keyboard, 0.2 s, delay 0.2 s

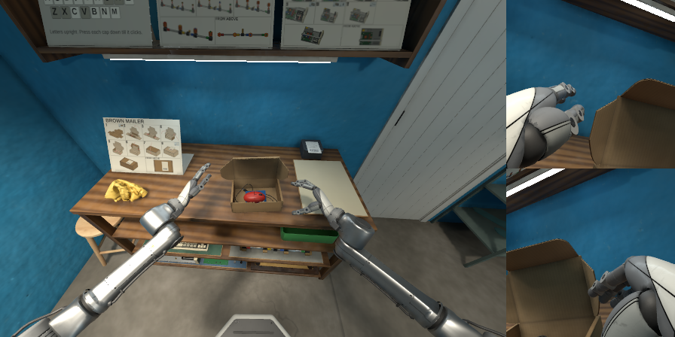R 168 553 414, -80 50 34, 11 -44 89, 101, tips 9 -7 134, 25 109 136, 7 111 135, -11 112 131. L -162 547 455, 81 47 36, 13 44 -89, 40, tips 30 -104 101, 29 -155 104, 5 -165 110, -19 -157 105. Base. Head 1 43. Camera 1505, 0 69 73, 100 0 0

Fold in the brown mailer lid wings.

R> a17 r1 s2 k2 e1 l9 x30 thumb 0 6 0 index 0 -6 0 middle 0 -7 0 ring 0 -7 0 L> x1
